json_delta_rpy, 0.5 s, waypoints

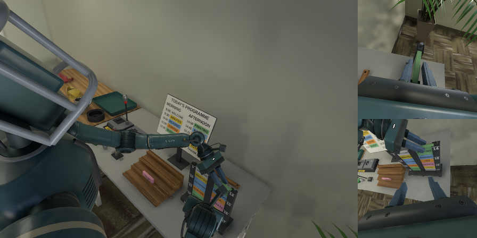R 456 -122 280, 51 53 -68, 58 -79 -19, 56. L 605 -50 234, 21 -71 -67, -96 -29 0, 24. Base. Camera 135 -445 897, 44 72 -54, 87 -48 6

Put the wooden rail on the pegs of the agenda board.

{"left": {"position": {"x": -2.9, "y": 12.5, "z": 32.6}, "rotation": {"roll": 0.0, "pitch": 0.0, "yaw": 0.1}, "grip": 0.31}, "base": {"forward": -0.1, "left": -0.3, "turn_left": 0.0}}
